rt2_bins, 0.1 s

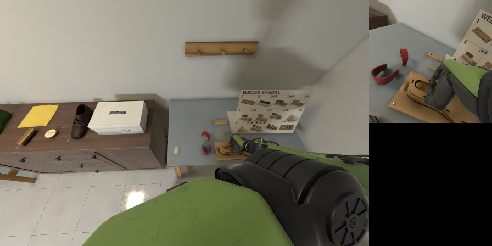R 261 -386 64, 0 18 -98, 92 -39 -7, 3, tips 18 33 107, 19 58 108, 7 43 65, -10 42 58. Base. Head -22 58. Camera 114 -26 767, 49 -20 -85, -38 -93 0

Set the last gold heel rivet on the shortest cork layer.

0 128 128 127 128 128 128 255 128 128 128 128 128 128 128 128 128 128 128 128 128 128 128 128 128
